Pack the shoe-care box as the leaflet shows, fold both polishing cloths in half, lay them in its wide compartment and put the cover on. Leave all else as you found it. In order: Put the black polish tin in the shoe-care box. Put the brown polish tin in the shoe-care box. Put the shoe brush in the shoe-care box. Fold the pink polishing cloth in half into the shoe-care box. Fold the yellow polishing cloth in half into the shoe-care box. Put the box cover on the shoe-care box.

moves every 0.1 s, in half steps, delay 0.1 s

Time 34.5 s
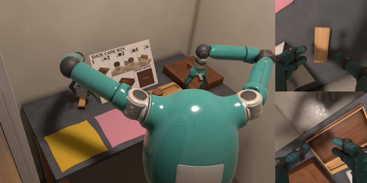C540 R588733547499600501400499495042t500470645i512529647m488529647e663677538 L430764563500600499400500497057t500538645i512463647m488463647e437673497

hold
L500518500
L500538500502502502500
L500548500
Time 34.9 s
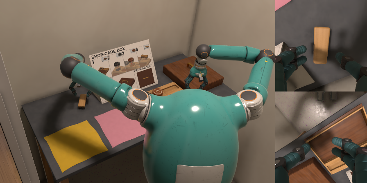C540 R588733547499600501400499495042t500470645i512529647m488529647e663677538 L430770563500600500400500498057t500538645i512463647m488463647e437674498

L500548502
L500540502
L500530500t500496500i500504500m500504500
L500520500t500488500i500512500m500512500
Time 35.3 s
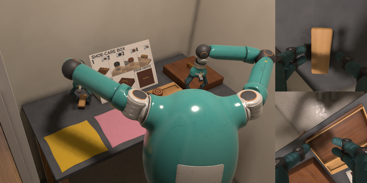C540 R588733547499600501400499495042t500470645i512529647m488529647e663677538 L430778563500600500400500498054t500536645i512465647m488465647e438678500

L500512500t500497500i500501500m500501500
Lt500493499i500506499m500506499
Lt500497500i500504500m500504500
L500500500t500495500
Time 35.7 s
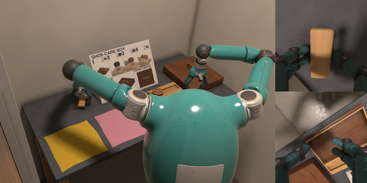C540 R588733547499600501400499495042t500470645i512529647m488529647e663677538 L430779563500600500400500498041t500529645i512471646m488471646e438679501

Lt500496500i500504500m500504500
Lt500494499i500505499m500504499
Lt500486495i500511497m500511497
L500496500t500481493i500515496m500515496
L500472500t500483494i500513496m500513496
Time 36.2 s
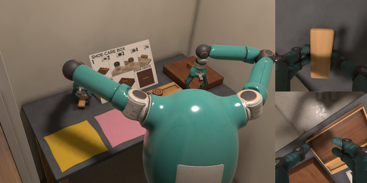C540 R588733547499600501400499495042t500470645i512529647m488529647e663677538 L430779563500600500400500498035t500525645i512473646m488474646e438679501

L504444499t500483495i500515496m500514496
L519416490500502500500t500484495i500514496
L539402479500506500500m500513497
L570428463500512500500t500485496i500513497e491452453
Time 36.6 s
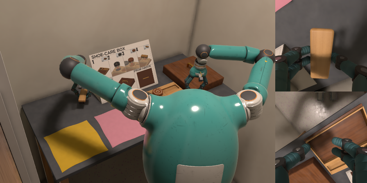C540 R588733547499600501400499495042t500470645i512529647m488529647e663677538 L434762561500600501400500500035t500525645i512474646m488474646e436671493

L601468451498518500500m500512497e493470461
L620492457498522500500t500486496i500512497e499482486
L627500470498522500500i500511497m500511497
L629500494498524498500t500487496m500510497
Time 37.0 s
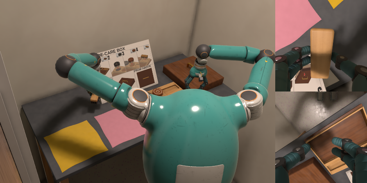C540 R588733547499600501400499495042t500470645i512529647m488529647e663677538 L459758552499600501401499515035t500526645i512474646m488474646e436666490

L629500517500528498500t500488496i500510497
L629500535500530498500m500509498
L625500548500530500500e562496594
L620500555500528500500e575498596
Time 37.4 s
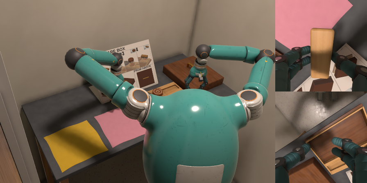C540 R588733547499600501400499495042t500470645i512529647m488529647e663677538 L487758559499600500407499537035t500526645i512474646m488474646e446665507

L619500559500528498500e580504589
L617500560500528498500e584510582
L617500560500526500500
L617500560500526500500
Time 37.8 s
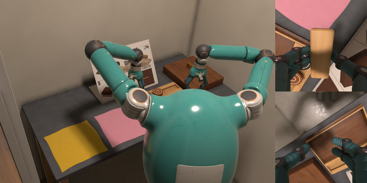C540 R588733547499600501400499495042t500470645i512529647m488529647e663677538 L514758572499600500417499555035t500526645i512474646m488474646e465667526

L617500560500528498500
L617500560502528498500
L617500560502526500500
L617500560500526500500
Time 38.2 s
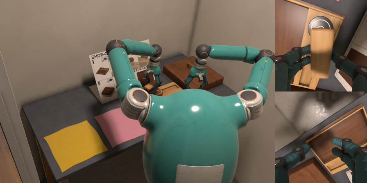C540 R588733547499600501400499495042t500470645i512529647m488529647e663677538 L543758587499600499432500573035t500526645i512474646m488474646e489674538

L615502558500526500500
L601514552502524500500
L581526544502520500500
L548534528502512500500t500487496m500510497
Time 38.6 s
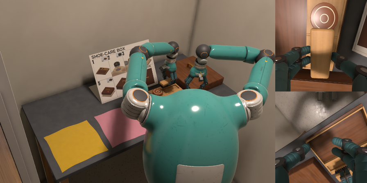C540 R588733547499600501400499495042t500470645i512529647m488529647e663677538 L564762597500600499446501584035t500526645i512474646m488474646e516685541

L519532513
L501520506
L498506502
hold
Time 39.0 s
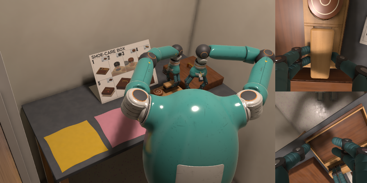C540 R588733547499600501400499495042t500470645i512529647m488529647e663677538 L565765598500600500446500584035t500526645i512474646m488474646e521690541

hold
hold
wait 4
L494514499
L491528498t500490497i500508498m500508498
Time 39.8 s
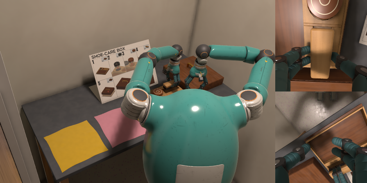C540 R588733547499600501400499495042t500470645i512529647m488529647e663677538 L564766599500600500446500584035t500526645i512474646m488474646e520690541

L493532497t500497499i500503499m500503499
L498526498t500501500i500499500m500499500
L500514500t500502500i500498500m500498500
L500506500t500503500i500497500m500497500
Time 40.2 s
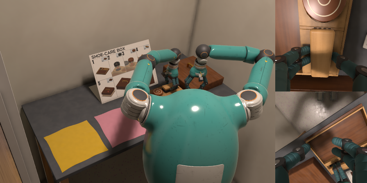C540 R588733547499600501400499495042t500470645i512529647m488529647e663677538 L563772598500600500446500584038t500528645i512473646m488473646e520693541

Lt500504500i500496500m500496500
Lt500505500i500495500m500495500
hold
Lt500496500i500504500m500504500
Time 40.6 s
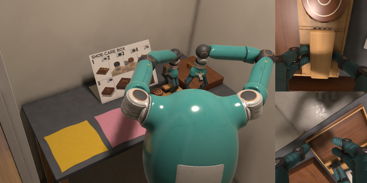C540 R588733547499600501400499495042t500470645i512529647m488529647e663677538 L563772598500600500446500584047t500533645i512468646m488468646e520693541

L500494500t500496500i500505500m500505500
L500492500t500496500
L500494500t500496500i500504500m500504500
Lt500495499i500503499
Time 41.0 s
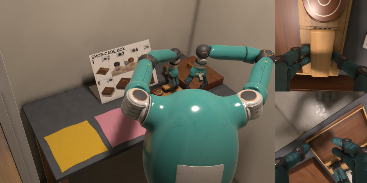C540 R588733547499600501400499495042t500470645i512529647m488529647e663677538 L563771598500600500446500584039t500528645i512473646m488473646e520693541

Lt500486496i500510498m500510498
Lt500478492i500516495m500516495
L502494502i500517495m500517495
L505490503t500480493m500517495
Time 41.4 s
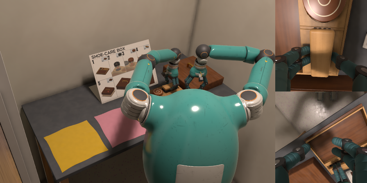C540 R588733547499600501400499495042t500470645i512529647m488529647e663677538 L563771598500600500446500584034t500525645i512474646m488474646e520692541

L509492504502500498500t500482494i500516496m500516496
L509498504503500493500i500515496m500515496
L505506503504500491500t500483495i500514496m500514496
L498510500506500491500t500488496i500510497m500511497
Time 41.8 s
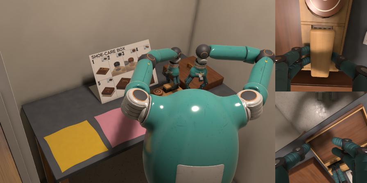C540 R588733547499600501400499495042t500470645i512529647m488529647e663677538 L565771599505600502446500584034t500526645i512474646m488474646e519692541

L498512498504500491500t500496499i500504499m500504499
L498510498503500493500t500501500i500499500m500499500
Lt500502500i500498500m500498500
L500502500t500502500i500496500m500496500
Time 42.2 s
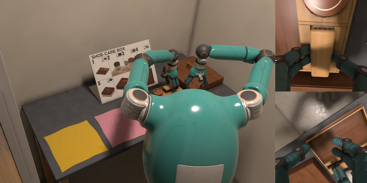C540 R588733547499600501400499495042t500470645i512529647m488529647e663677538 L565772599508600504446501584039t500528645i512472646m488472646e514692542

Lt500503500i500496500m500496500
Lt500505500i500496500m500495500
Li500497500
R496502499 L500496500
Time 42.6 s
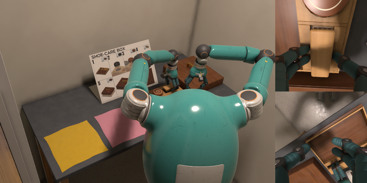C540 R587733547499600501400499495042t500470645i512529647m488529647e663677538 L565772599508600504446501584047t500533645i512468646m488468646e514692542

R477508488500496500500 L496474499
R452516474500492500500 L486452492500504500500t500497500i500503500m500503500
R423526457500488500500 L458448473500522502500t500495500i500504500m500504500
R400536445500484500500 L428458452500542502500t500498500i500503500m500503500e403440492
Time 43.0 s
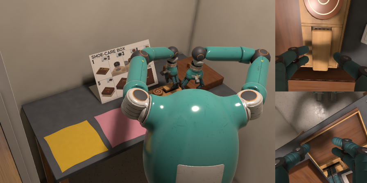C540 R575738540499600500401499488042t500470645i512529647m488529647e653679543 L559763595508600504456500590043t500530645i512470646m488470646e507685542

R389540439500482500500 L405474438500556502500t500494499i500505499m500505499
R387540438500482500500 L396490432501560504500t500486497i500511498m500511498
R389542437500482500500 L393502428501560504500t500501500i500500501m500500501
R389540439500482500500e370518500 L393502428501558504500t500505501i500497501m500497501
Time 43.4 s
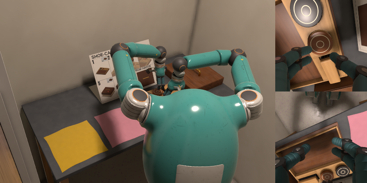C540 R553746527500600500403500476042t500470645i512529647m488529647e625684548 L538761582507600502494498600028t500522643i512477645m488476645e481676536

R389538439500482500500 L393502426499556504500t500508502
R389538437500482502500 L393502426499556504500
R389540437500480502500 L395504428501560506500m500499500
R389540439500482502500 L395504430501566506500
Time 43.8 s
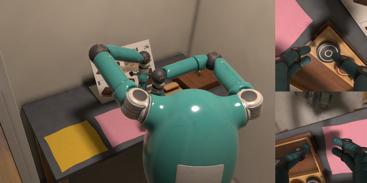C540 R525756512500600500408500460042t500470645i512529647m488529647e597689543 L512762563504600500544498590041t500530645i512472646m488471647e458673523

R400536443498484502500 L393502430501568504500e422484421
R414530453500486502500 L395502430501564504500
R437522467500490502500 L407502436501556504500
R459514477500492500500 L419504446499548504500
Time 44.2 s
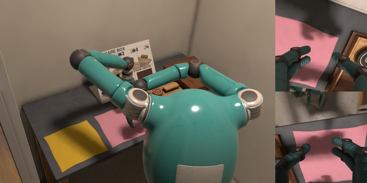C540 R508762502500600500412500452042t500470645i512529647m488529647e578694532 L490762549502600500579499561041t500530645i512472646m488471647e442671504

R482506489 L442504462499536504500
L463502476500522502500
L482500489500510502500
L495500497
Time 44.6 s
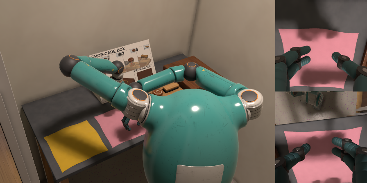C540 R507762502500600500413500451042t500470645i512529647m488529647e575695531 L483762544500600500587500549041t500530645i512472646m488471647e437670495

hold
hold
R493522505498500502500 L495526505498502500500
R488546510498502502500 L492552510
R488562510e494528491 L492570510
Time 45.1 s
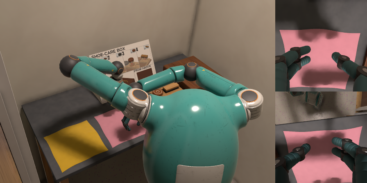C540 R506766502499600499413499451042t500470645i512529647m488529647e575698530 L482766544500600499588501548041t500530645i512472646m488471647e438673498

R489566508500500502500 L493574507500500502500
R493554503500500502500 L496558503e511522526
R498536502 L500536502
R500522500 L500524500
